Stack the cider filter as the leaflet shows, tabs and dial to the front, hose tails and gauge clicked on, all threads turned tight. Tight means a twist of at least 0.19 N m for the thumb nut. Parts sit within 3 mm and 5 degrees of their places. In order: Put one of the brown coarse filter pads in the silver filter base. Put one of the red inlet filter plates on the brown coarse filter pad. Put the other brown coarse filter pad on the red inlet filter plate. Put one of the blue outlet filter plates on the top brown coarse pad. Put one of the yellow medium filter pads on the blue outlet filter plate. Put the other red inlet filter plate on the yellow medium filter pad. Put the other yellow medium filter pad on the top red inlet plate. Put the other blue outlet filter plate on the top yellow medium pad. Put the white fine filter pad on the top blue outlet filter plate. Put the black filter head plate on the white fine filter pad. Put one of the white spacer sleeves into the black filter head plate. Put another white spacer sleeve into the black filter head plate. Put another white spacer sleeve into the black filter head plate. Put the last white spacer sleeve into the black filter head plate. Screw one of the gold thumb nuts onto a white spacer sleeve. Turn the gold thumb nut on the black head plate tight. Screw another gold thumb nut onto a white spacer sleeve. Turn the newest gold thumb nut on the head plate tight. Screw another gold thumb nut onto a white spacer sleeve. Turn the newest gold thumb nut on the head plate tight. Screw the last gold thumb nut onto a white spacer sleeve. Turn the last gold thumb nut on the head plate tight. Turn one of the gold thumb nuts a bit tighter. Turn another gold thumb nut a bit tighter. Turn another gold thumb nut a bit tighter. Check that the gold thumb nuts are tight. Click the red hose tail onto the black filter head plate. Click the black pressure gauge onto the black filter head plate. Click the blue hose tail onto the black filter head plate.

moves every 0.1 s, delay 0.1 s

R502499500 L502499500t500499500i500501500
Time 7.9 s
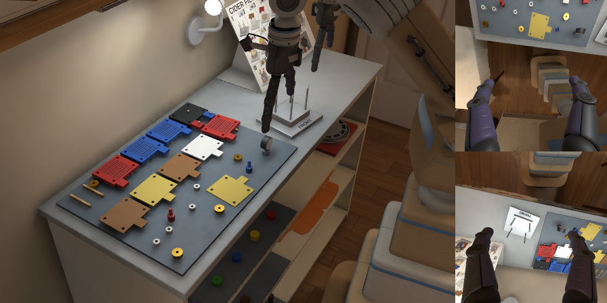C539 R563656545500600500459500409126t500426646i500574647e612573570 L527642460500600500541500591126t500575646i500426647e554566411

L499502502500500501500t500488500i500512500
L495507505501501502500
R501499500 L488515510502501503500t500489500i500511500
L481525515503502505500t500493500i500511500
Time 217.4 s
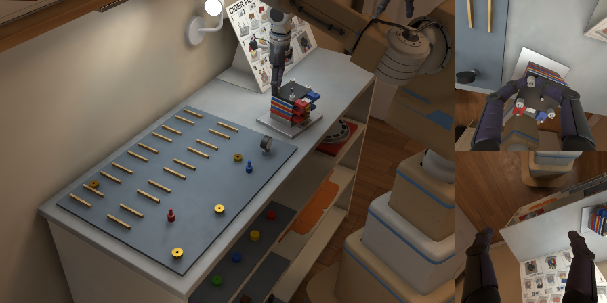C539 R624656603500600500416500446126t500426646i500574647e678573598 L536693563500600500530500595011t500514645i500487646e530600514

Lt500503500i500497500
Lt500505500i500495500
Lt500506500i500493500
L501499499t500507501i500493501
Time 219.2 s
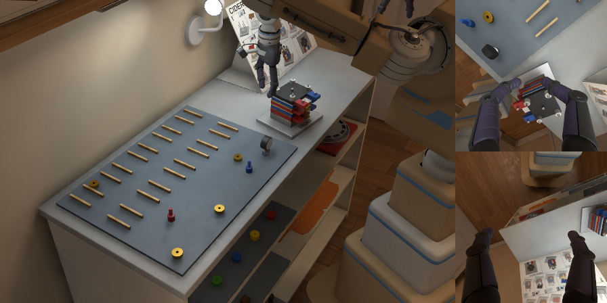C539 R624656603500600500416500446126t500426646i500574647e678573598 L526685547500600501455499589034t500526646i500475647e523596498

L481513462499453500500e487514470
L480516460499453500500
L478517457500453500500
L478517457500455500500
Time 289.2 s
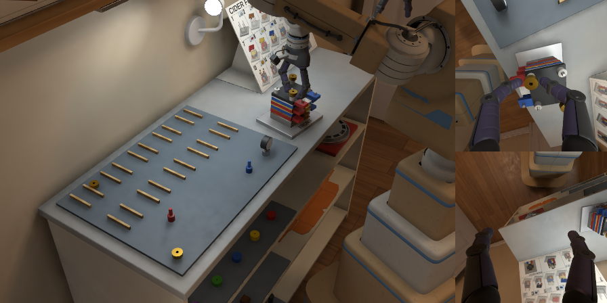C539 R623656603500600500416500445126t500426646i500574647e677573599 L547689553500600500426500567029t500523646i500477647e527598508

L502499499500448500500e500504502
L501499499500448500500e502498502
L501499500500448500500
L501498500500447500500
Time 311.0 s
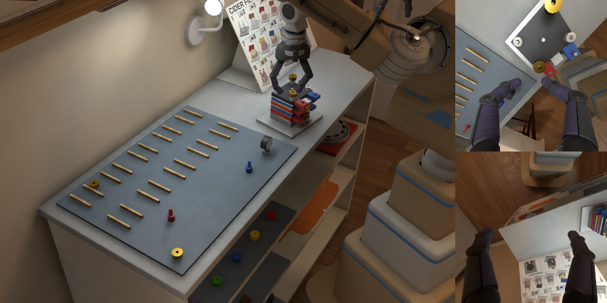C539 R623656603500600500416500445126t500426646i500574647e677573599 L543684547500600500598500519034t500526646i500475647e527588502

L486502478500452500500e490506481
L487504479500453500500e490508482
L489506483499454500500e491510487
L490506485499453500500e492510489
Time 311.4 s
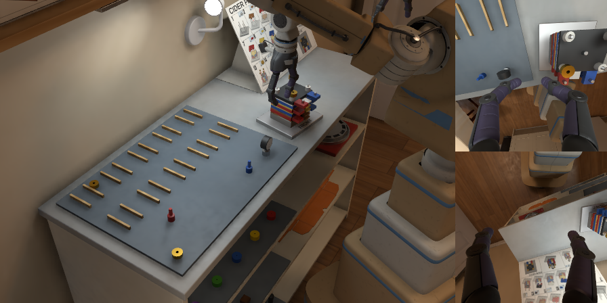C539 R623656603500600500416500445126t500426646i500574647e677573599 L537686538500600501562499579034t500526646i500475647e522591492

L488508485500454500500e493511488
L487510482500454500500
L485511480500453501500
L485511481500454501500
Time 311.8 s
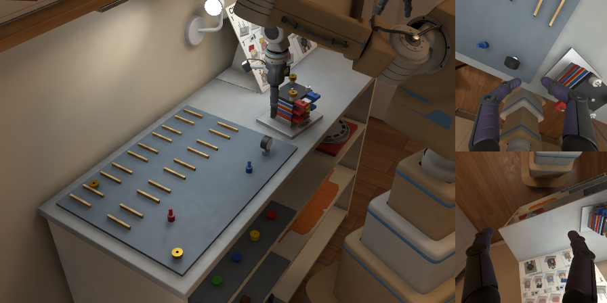C539 R623656603500600500416500445126t500426646i500574647e677573599 L530691530500600500488500599034t500526646i500475647e517597483

L485511481500454500500
L485511481500454500500e495511482
L486510481500455500500e497509484
L487510483499459500500
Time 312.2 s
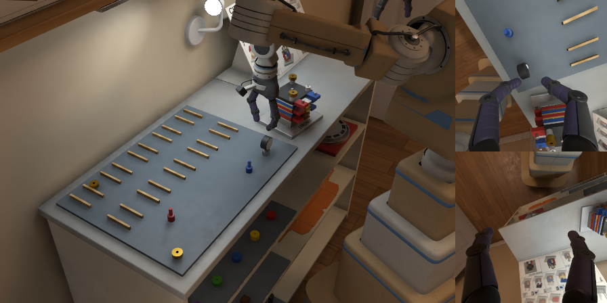C539 R623656603500600500416500445126t500426646i500574647e677573599 L524696523500600501434500575034t500526646i500475647e515602476

L490507487499468500500
L494504491500480501500
L498501496500490501500
L501499499
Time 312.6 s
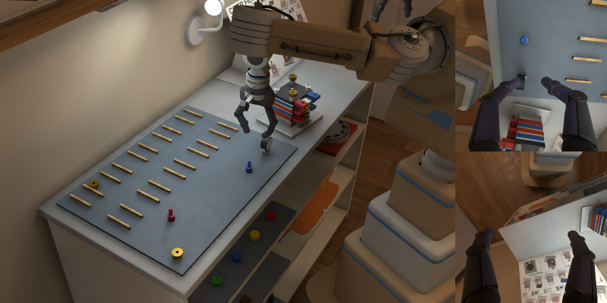C539 R623656603500600500416500445126t500426646i500574647e677573599 L519699518500600500409500542034t500526646i500475647e514605470

hold
hold
hold
hold
B499501500
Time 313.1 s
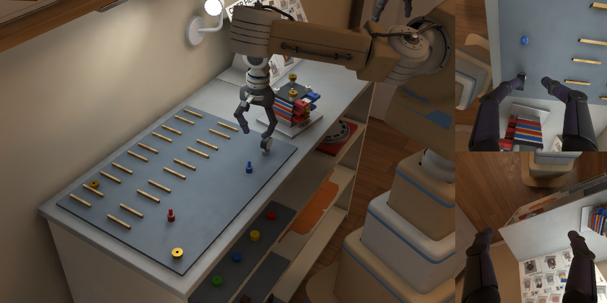C539 R623656603500600500416500445126t500426646i500574647e677573599 L519699518500600500409500541034t500526646i500475647e514605470

B497505500
B494512500
B490518500
B486524500
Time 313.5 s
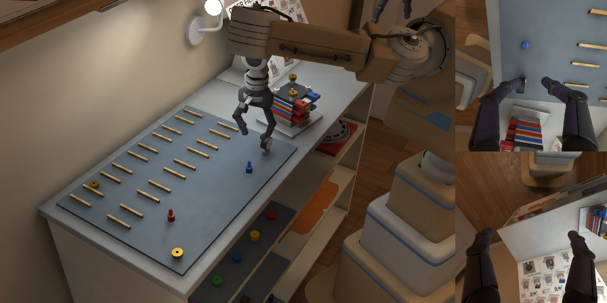C539 R621656600500600500416500445126t500426646i500574647e676573596 L518699515500600500409500541034t500526646i500475647e513605468

B483530500
B480535500
B477539500
B475543500
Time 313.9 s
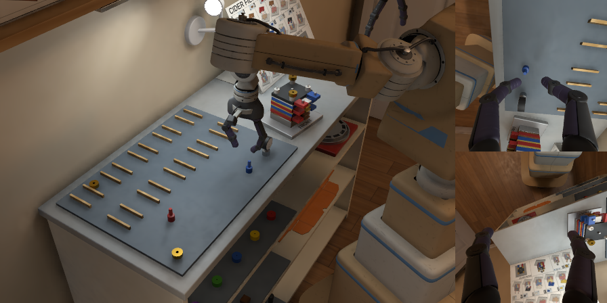C539 R614656586500600500416500445126t500426646i500574647e670573583 L510699500500600500409500541034t500526646i500475647e506605455

B474546500
B472549500
B472549500
B471551500
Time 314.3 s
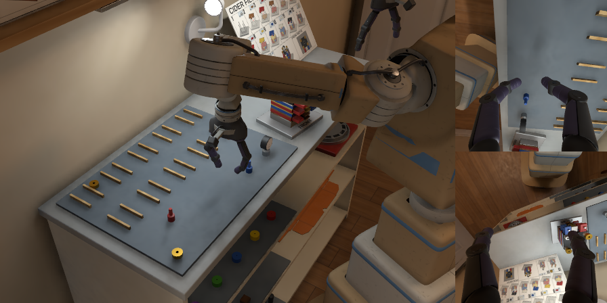C539 R603656565500600500416500445126t500426646i500574647e659573563 L500699479500600500409500541034t500526646i500475647e496605434

L502498500 B470552500
B471550500
B472548500
B474544500
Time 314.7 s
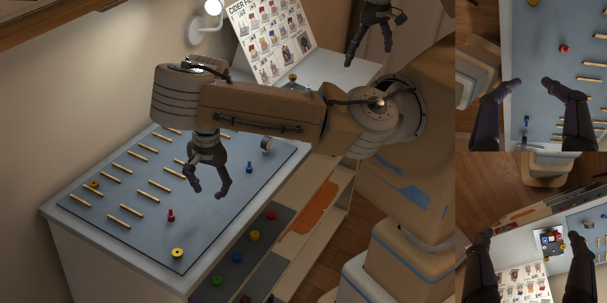C539 R592656542500600500416500445126t500426646i500574647e648573540 L488699456500600500409500541034t500526646i500475647e484605412

B477541500
B479538500
B481532500
B484527500
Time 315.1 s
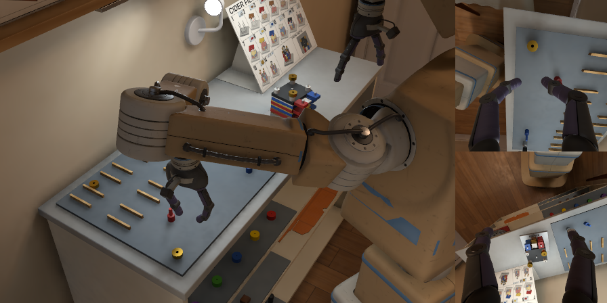C539 R583656524500600500416500445126t500426646i500574647e638573522 L479699439500600500409500541034t500526646i500475647e475605393

B488522500
B491516500
B494510500
hold
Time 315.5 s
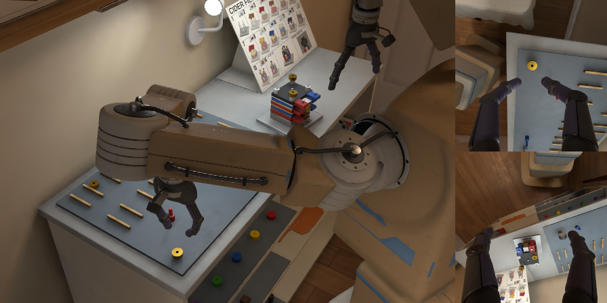C539 R578656515500600500416500445126t500426646i500574647e633573511 L475699430500600500409500541034t500526646i500475647e470605383

hold
hold
hold
hold
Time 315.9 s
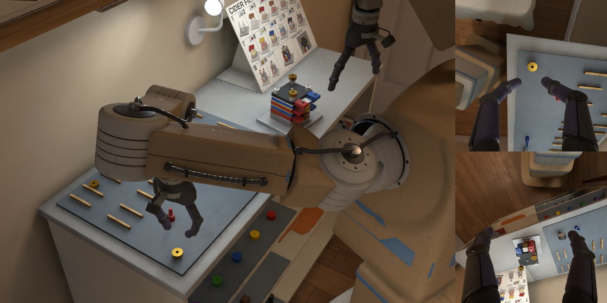C539 R578656515500600500416500445126t500426646i500574647e633573510 L475699430500600500409500541034t500526646i500475647e469605382

hold
hold
hold
L501504499
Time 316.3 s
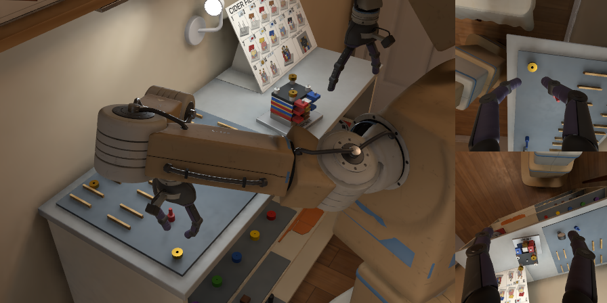C539 R578656515500600500416500445126t500426646i500574647e633573510 L474699429500600500409500541034t500526646i500475647e469605382

L500511498
L498522498e498516505
L498529498e497523504
L499528498e498524504
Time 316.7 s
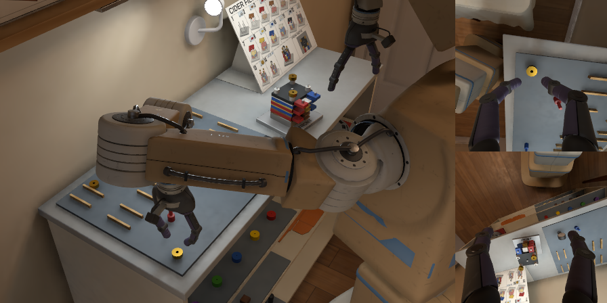C539 R578656515500600500416500445126t500426646i500574647e633573510 L473709429500600499409501541034t500526646i500475647e468612383

L500522499
L501516499
L502509500
L502503500
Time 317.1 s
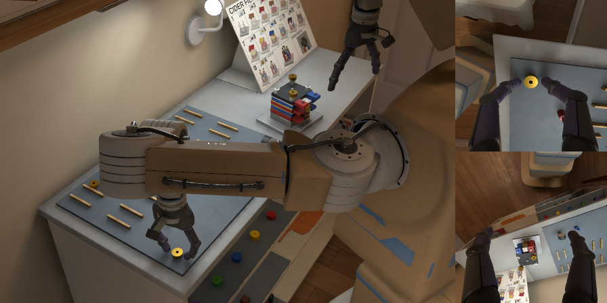C539 R578656515500600500416500445126t500426646i500574647e633573510 L473716429500600499409500541034t500526646i500475647e468616384

hold
Lt500495500i500505500
hold
Lt500495500
Lt500495500i500505500
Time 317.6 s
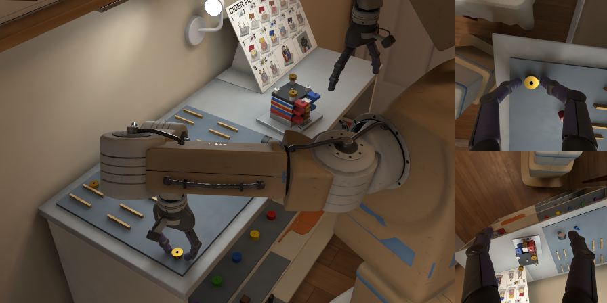C539 R578656515500600500416500445126t500426646i500574647e632573510 L473717429500600500409500541027t500522646i500478647e468617384

Lt500495500i500505500
Lt500495500i500505500
Lt500499500i500502500
Lt500496498i500507497
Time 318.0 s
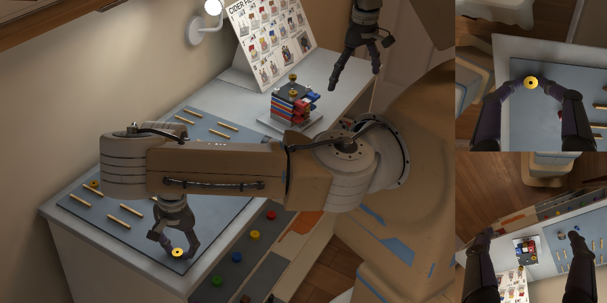C539 R578656515500600500416500445126t500426646i500574647e632573510 L473717429500600500409500541021t500519646i500481647e468617384

L501500499t500492496i500512495
Lt500490496i500515494
Li500513495
hold
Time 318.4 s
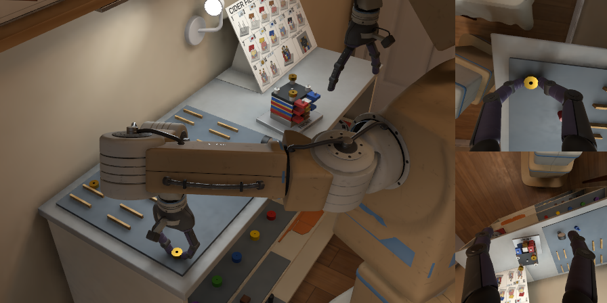C539 R578656515500600500416500445126t500426646i500574647e632573510 L473717429500600500409500541019t500518645i500482646e468617384

hold
L502492499
L502484499
L501470500
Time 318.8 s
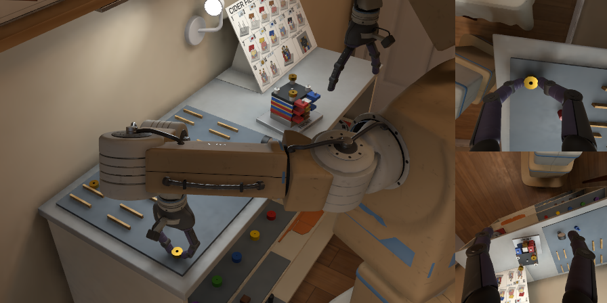C539 R578656515500600500416500445126t500426646i500574647e633573510 L473715429500600500409500541019t500518645i500482646e468617384

L502458501
L507453506500497500500
L512455512500491500500e504474511
L515465516499475500500e504474518
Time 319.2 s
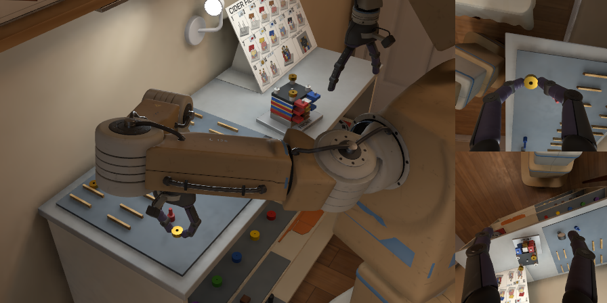C539 R578656515500600500416500445126t500426646i500574647e633573510 L475698430500600501407499538019t500518645i500482646e469610381

L518474519499458499500e505478523
L521480522500451499500e507482528
L524481525500451500500e508484531
L525483527500451500500e511482533
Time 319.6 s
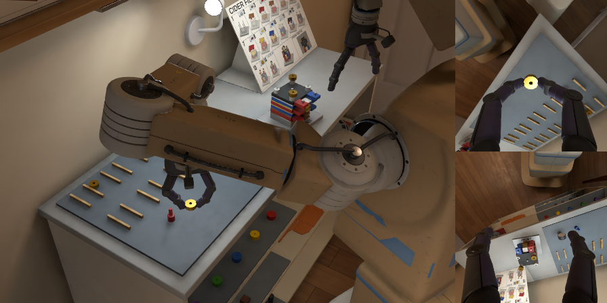C539 R578656515500600500416500445126t500426646i500574647e632573510 L482688439500600500402500478019t500518645i500482646e471600389

L526484529500449499500e513483534
L528486531500450499500e513489535
L530488533500452500500e517489538
L533492538501452500500e522491543
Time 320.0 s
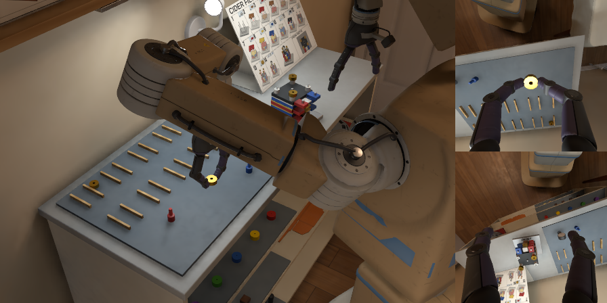C539 R578656515500600500416500445126t500426646i500574647e632573510 L493682452500600499443499418019t500518645i500482646e476593404

L534496541501453500500e524497544
L533498539501457500500e524503541
L530499535501461500500
L522500525501471500500
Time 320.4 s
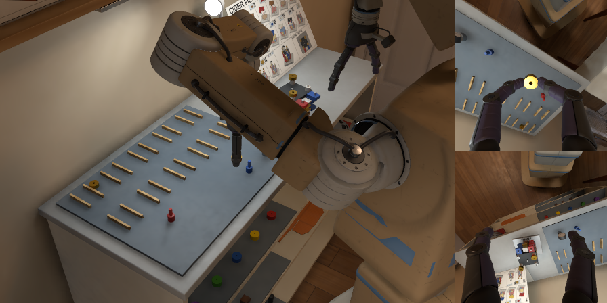C539 R578656515500600500416500445126t500426646i500574647e632573510 L509681472499600499513499401019t500518645i500482646e488592426

L514500515501482499500
L506499506501492499500
hold
hold
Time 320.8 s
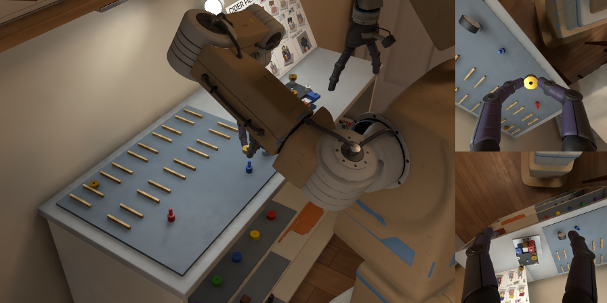C539 R578656515500600500416500445126t500426646i500574647e633573510 L512681476500600500530500404019t500518645i500482646e491593430

hold
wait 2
L500499498
hold
L500498498
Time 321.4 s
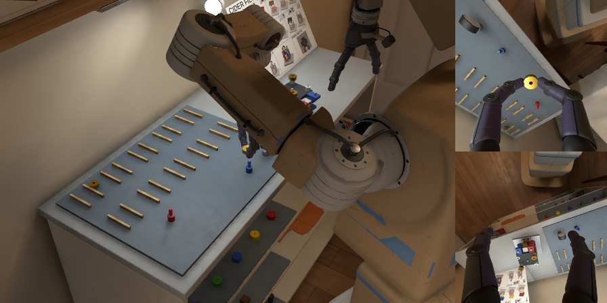C539 R578656515500600500416500445126t500426646i500574647e633573510 L512681476500600500529500404019t500518645i500482646e491594429

hold
hold
L501499499
B501498500
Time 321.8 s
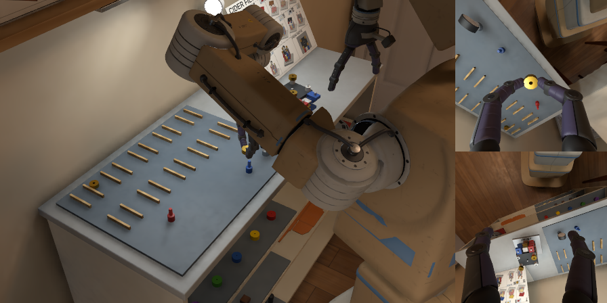C539 R578656515500600500416500445126t500426646i500574647e633573510 L512681476500600500529500404019t500518645i500482646e491593429

B504493500
B509485500
B514476500
B518468500
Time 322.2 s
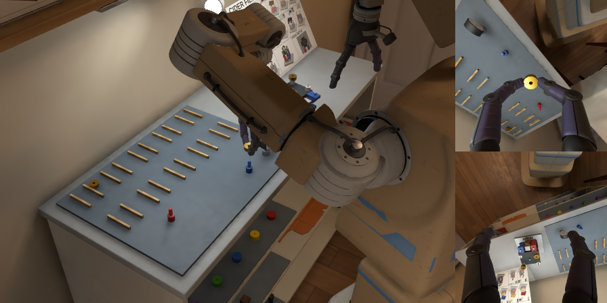C539 R580656519501600500416501445126t500426646i500574647e634573514 L514681480500600500529500404019t500518645i500482646e492594433

B523461500
B526454500
B528450500
B531446499
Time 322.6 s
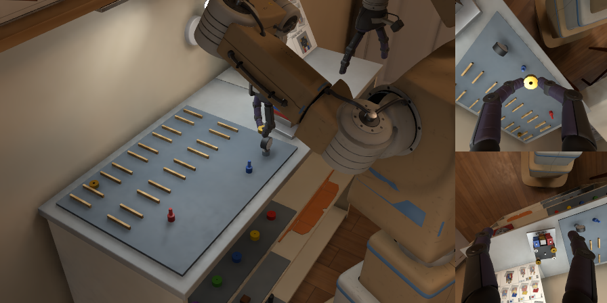C539 R590656539500600500416500445126t500426646i500574647e643573531 L524681499500600500529500404019t500518645i500482646e501594450

B534442499
B534441500
B535439500
B534440500
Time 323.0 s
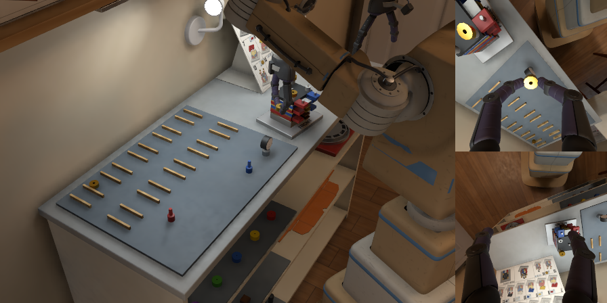C539 R603656564500600500416500445126t500426646i500574647e656573556 L537681525500600500529500404019t500518645i500482646e514594475

B532444499
B531446499
B528452500
B526456500
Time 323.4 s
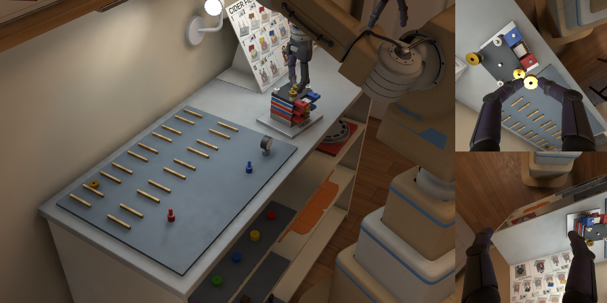C539 R616656589500600500416500446126t500426646i500574647e669573581 L550681550500600500529500404019t500518645i500482646e527594500

B521464500
B516471500
B512479500
B508486500
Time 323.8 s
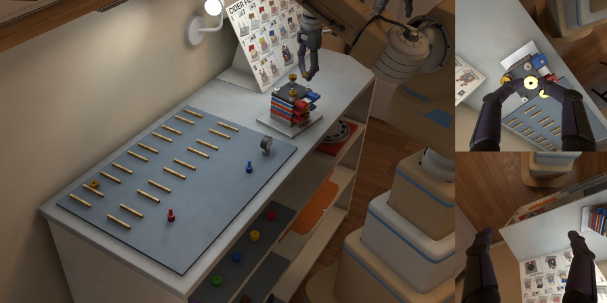C539 R625656605500600500416500445126t500426646i500574647e679573600 L558681566500600500529500404019t500518645i500482646e536593519

hold
hold
hold
hold
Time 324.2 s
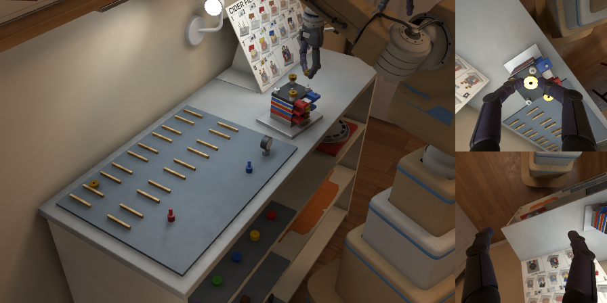C539 R625656607500600500416500445126t500426646i500574647e679573602 L559681567500600500529500404019t500518645i500482646e537593521

hold
hold
hold
hold
L502502498
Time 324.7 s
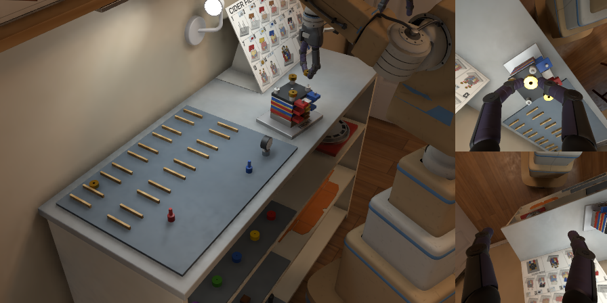C539 R625656607500600500416500446126t500426646i500574647e679573602 L559681567500600500529500404019t500518645i500482646e537594521

L504506497
L504509497
L503510498
L502509498
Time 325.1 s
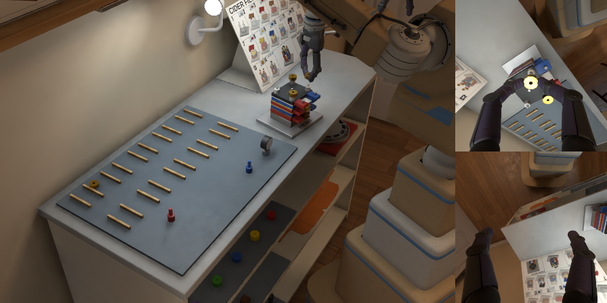C539 R625656607500600500416500446126t500426646i500574647e679573602 L559684567500600500529500404019t500518645i500482646e537595521

L501507498
L501503499
hold
hold
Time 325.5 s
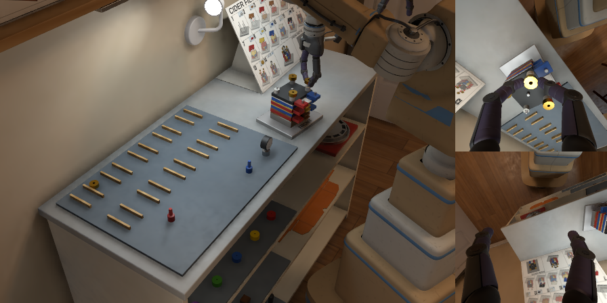C539 R625656607500600500416500445126t500426646i500574647e679573602 L560687566500600500529500404019t500518645i500482646e537598522

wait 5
L501499500
L501500500
L501501499
L501501499
